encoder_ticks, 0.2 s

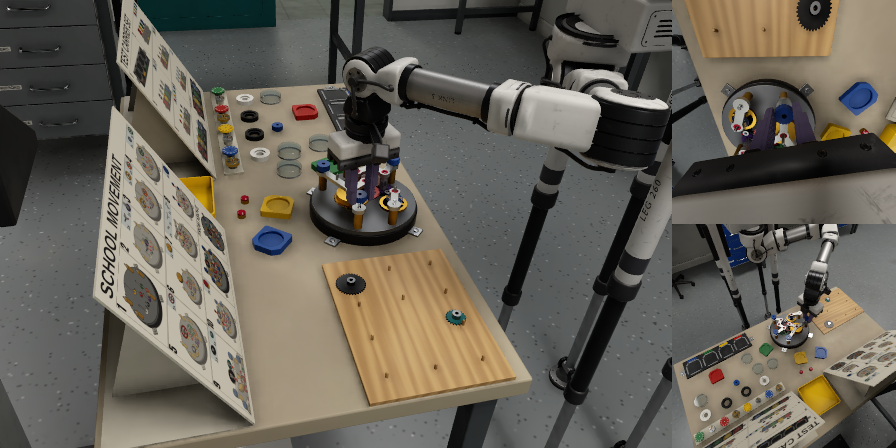R joints -69 104 87 121 76 85 -154, 648 51 102, 0 -1 -100, 98 22 -1, 24. Torso joints 636. Base. Camera 920 881 702, -21 -77 -61, -97 24 4
1264,3236,3040,3420,2909,3015,295,24,636,0,0,2048

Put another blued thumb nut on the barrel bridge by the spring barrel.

1265,3233,3047,3422,2916,3010,294,0,636,0,0,2048
